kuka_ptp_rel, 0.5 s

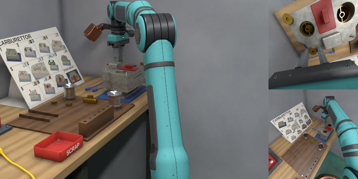R joints 19 16 77 0 86 -43, 781 -250 126, 0 0 -100, -40 91 0, 30. Camera -736 672 539, 80 -53 -30, -55 -83 0

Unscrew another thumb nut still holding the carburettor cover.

PTP_REL {A1 -0.05, A2 0.26, A3 -0.30, A4 -0.05, A5 0.50, A6 -30.48}
GRIP(0.0)
